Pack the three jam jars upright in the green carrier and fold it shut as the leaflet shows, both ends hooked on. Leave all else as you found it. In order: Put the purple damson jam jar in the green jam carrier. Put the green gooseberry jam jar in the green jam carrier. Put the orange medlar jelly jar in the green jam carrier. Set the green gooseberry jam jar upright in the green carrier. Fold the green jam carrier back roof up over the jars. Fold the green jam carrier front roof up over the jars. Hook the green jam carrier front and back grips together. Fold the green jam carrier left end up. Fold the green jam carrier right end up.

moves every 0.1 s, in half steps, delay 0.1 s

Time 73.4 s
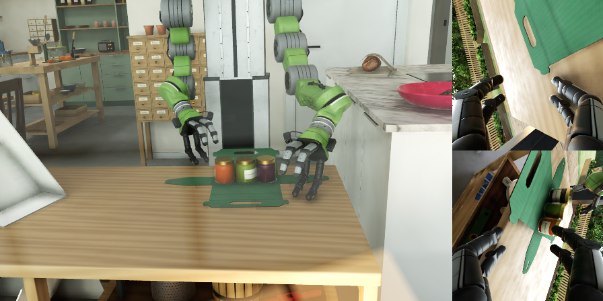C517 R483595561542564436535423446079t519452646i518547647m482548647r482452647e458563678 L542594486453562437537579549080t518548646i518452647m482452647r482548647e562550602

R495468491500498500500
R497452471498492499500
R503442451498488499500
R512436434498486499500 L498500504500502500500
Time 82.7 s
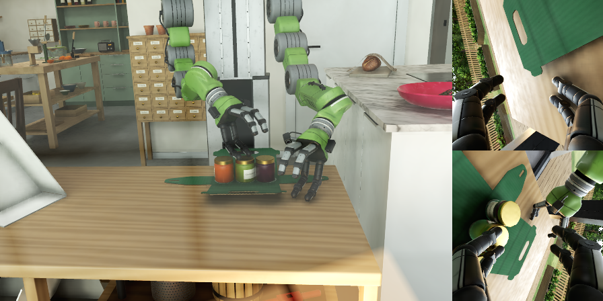C517 R516579524551563442542422453084t519449647i518548647m482548647r482448646e466554634 L541595486452562438537579549080t518548646i518452647m482452647r482548647e562549602

R444468535500510500500t500501500r500503500
R420486551500512500500t500507501r500505500e474522552 Le499494497
R407498557500514500500t500508501r500505500e472524562
R407502557502516501500t500506500e477520562
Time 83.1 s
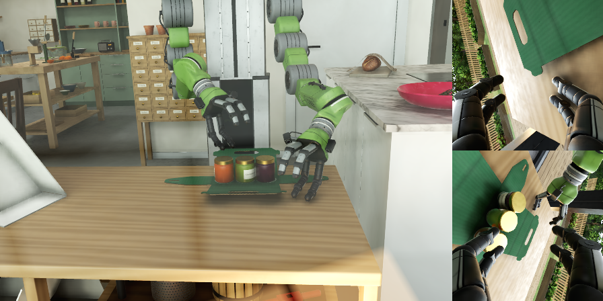C517 R505574530547563439539423450087t519446646i518548647m482548647r482449646e463556642 L541595486452561437537579549080t518548646i518452647m482452647r482548647e562549602

R415510560502514501500e488508534 Le500504496
R429522566502510501500
R451538575500508500500
R472552584
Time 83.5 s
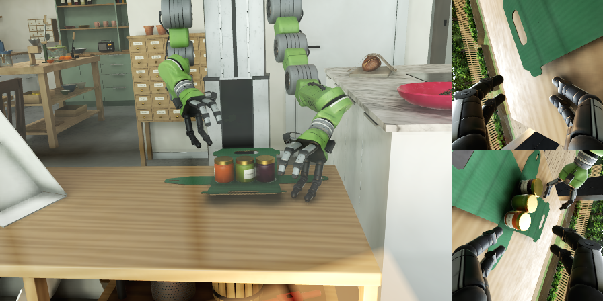C517 R486577545541564435533423445081t519452646i518548647m482548647r482451646e458560657 L541595486452562438537579549080t518548646i518452647m482452647r482548647e562549602

R483558584
R490560576
R503556549 L493500501500502500500
R517550522 L487502501
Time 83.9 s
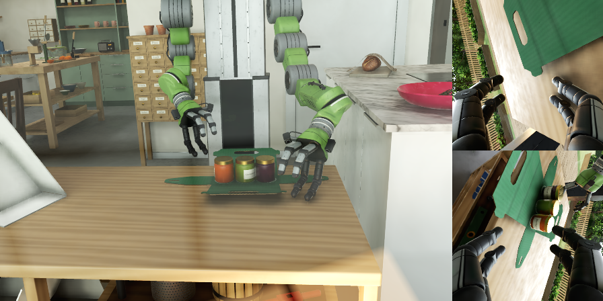C517 R483590561540564435533423445081t519452646i518548647m482548647r482451646e458563677 L541595486452561438538579549080t518548646i518452647m482452647r482548647e562549602

R536534506 L476504501500502500500
R552516500 L469504502500502500500
R564500498 L468498504500502500500
R567492495 L469494507500504500500
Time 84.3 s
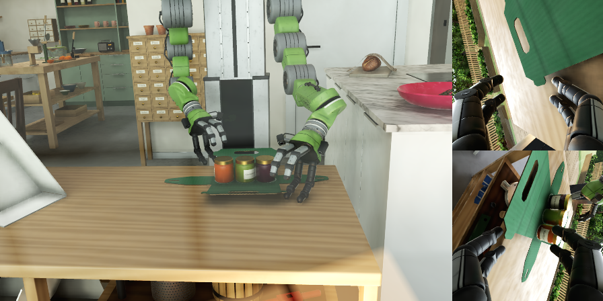C517 R492596562540564435533424445081t519452646i518548647m482548647r482451646e457564680 L535596486451561438538579548080t518548646i518452647m482452647r482548647e561549601

R559482494500502500500 L474486506500508500500
R547474491500506500500 L479478509497512501500
R525468487500514500500 L480468511497522503500
R508462482500522500500 L483464515498530504500
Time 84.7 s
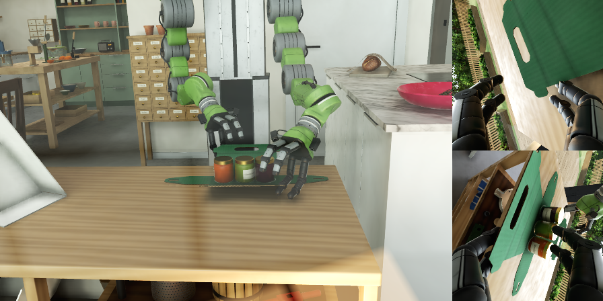C517 R503592560537565433531424443081t519452646i518548647m482548647r482451646e457564675 L530593487446561442541579544080t518548646i518452647m482452647r482548647e559549601

R494460478500530500500 L489460517498534504500
R490462476498534499500r500501500 L493462521498536506500
R489462474498538499500 L494462524498536506500
R490462472500538500500 L496464526498536506500t500498501
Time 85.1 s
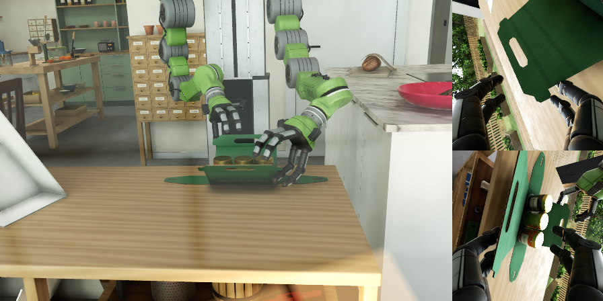C517 R502584555521564426518423438081t519452646i518548647m482548647r482451646e458562670 L527585491431558456549582531081t518549646i518452647m482452647r482548647e562543596

R490464472500538500500 L497468529498536504500
R491464470500536500500r500502500 L496470531498536504500
R492466468500530500500r500503500 L496470535500536504500t500497500
R491468464499520502500 L498472540500534504500
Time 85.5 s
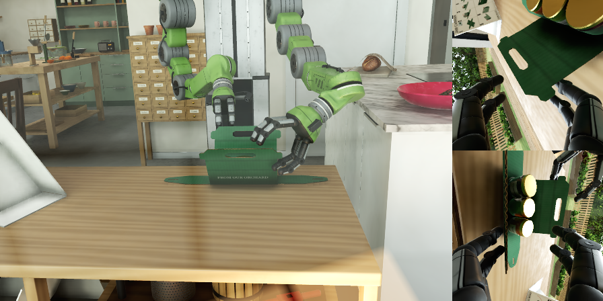C517 R500577548503564424502424436081t519452646i518548647m482548647r482450646e463560662 L526579496422555472552583518081t518549647i518452647m482452647r482548647e565535590

R492474456499510502500r500504500 L500472548500526504500
R493478449500504500500 L499476554501516503500t501498500
R495484450507502499500r500504501 L500482552
R496490457513500499500 L499486543
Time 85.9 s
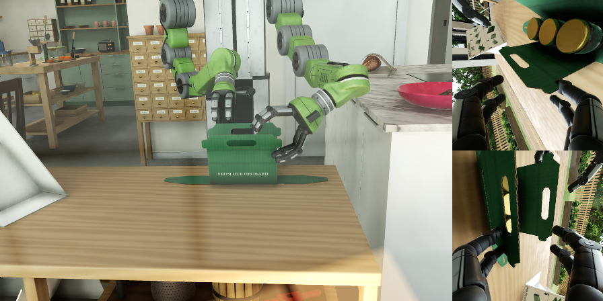C517 R498572537495565424496424435081t519452646i518548647m482548647r482451646e468557652 L526574507416553487553585508079t518547647i518452647m482452647r482548647e567533590

R496496468522500498500r500504501 L498494525
R498502480531500498500 L498498510
R497506486536500496500r500503500 Lt500500499
R496508488538498496500
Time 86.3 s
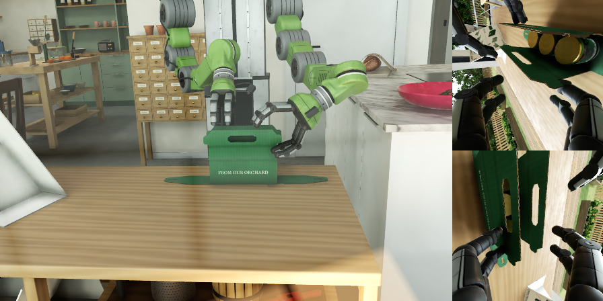C517 R498572531495578438495438422081t519452646i518548647m482548647r482453647e472550639 L527573511416553488552585508079t519547647i518452647m482452647r482548647e567539595

R496508490538498496500
R497510492538500496500r500500499
R497512492538500496500
R497514492536500496500r500499500
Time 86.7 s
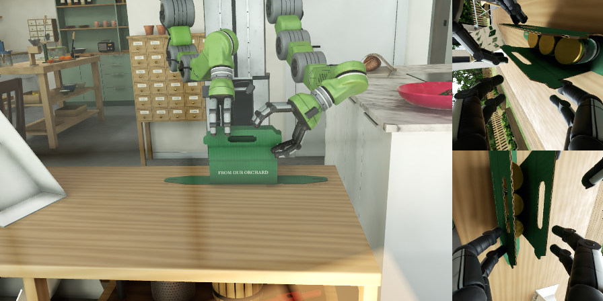C517 R498575529497593462494462408081t519452646i518548647m482548647r482454647e474539625 L527573511416553488552585508079t519547646i518452647m482452647r482548647e567539595

R498514495536500498500r500499500
R499514497536500498500 L499498502t499501501
R497512501534500497500 L502498496
R498510506528500496500r500500501 L506498492
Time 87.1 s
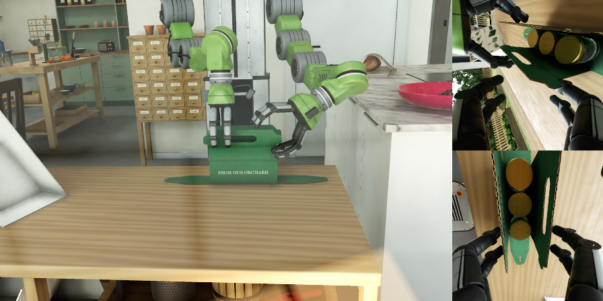C517 R498579528499599489493489401081t519452646i518548647m482548647r482452646e476526611 L527573510416553488552585508079t518547646i518452647m482452647r482548647e567539595

R499506508516500498500 L522500488
R499500508507500499500 L539500490
R499498508r500501500 L543498496
L535496499
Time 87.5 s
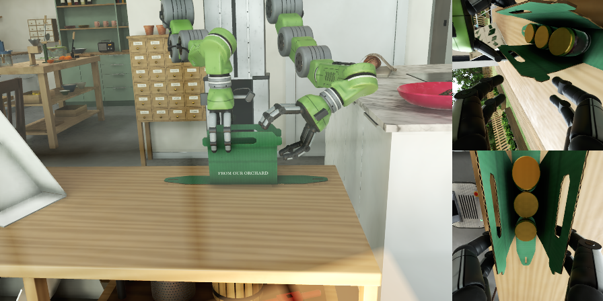C517 R498580529500600500493500400081t519452646i518549647m482548647r482451647e477518604 L533573507416553488552585508080t518548647i518452647m482452647r482548647e569534591

Ri500499500r500502499 L517496501498500499500t501500500
hold
hold
Ri500498500
hold
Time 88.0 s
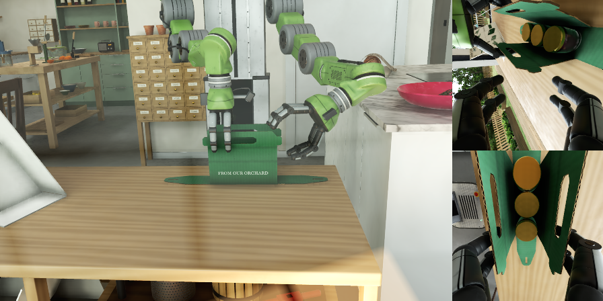C517 R498580530500600500493500400081t519452646i518549647m482548647r482452646e477518605 L536573507416553488552585508080t519548647i518452647m482452647r482548647e572531590

Rr500502500
L500496506
R496498505i500498500 L499494508
hold
hold
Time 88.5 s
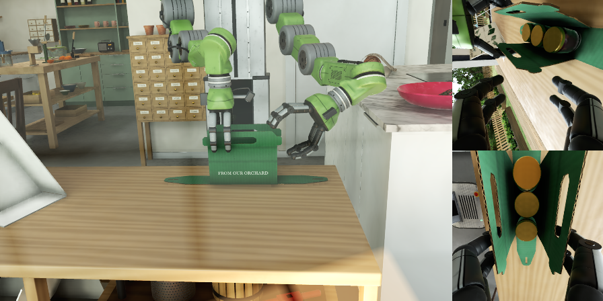C517 R498580530500600500493500400081t519452646i518549647m482548647r482452646e477519605 L537573507416553488552585507080t519548647i518452647m482452647r482548647e572532591

hold
R497498503500502500500t500502500i500499500m500498500
R496498505500504500500t500507500m500492500r500501500e498504499
R495498507500504500500t500512500i500499500m500488500e499512497 Le500496496
R493498506500504500500t500499500m500499500r500502500e498510499
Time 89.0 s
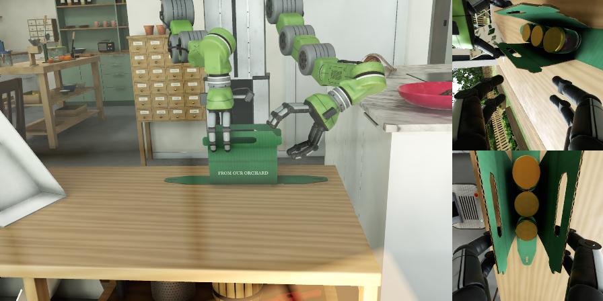C517 R497580530500600500491500400077t519455646i518548647m482546647r482452646e476519605 L537573507416553488552585508080t519548647i518452647m482452647r482548647e572532591

Rt500509499i500480498m500483498r500520498e499502497
Rt500520496i500461492m500467492r500539492
Rt500534492i500451485m500454485r500549485
Rt500524493i500465488m500465487r500536487
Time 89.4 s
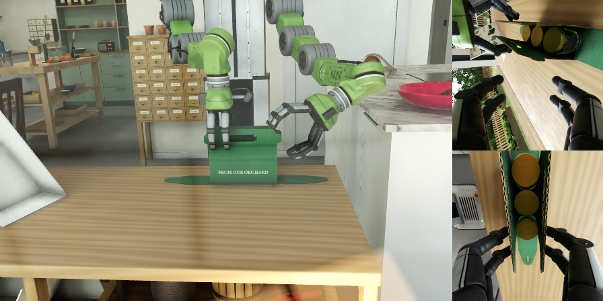C517 R497580530500600500490500401038t519470645i518524644m482524644r482475644e476521605 L536573507416553488552585508080t519548647i518452647m482452647r482548647e572532591

Rt500528489i500467484m500466483r500536482
Rt500521492i500473487m500472486r500534483
R498494504t500516494i500479490m500477489r500529486
Rt500506499i500490497m500488496r500516494
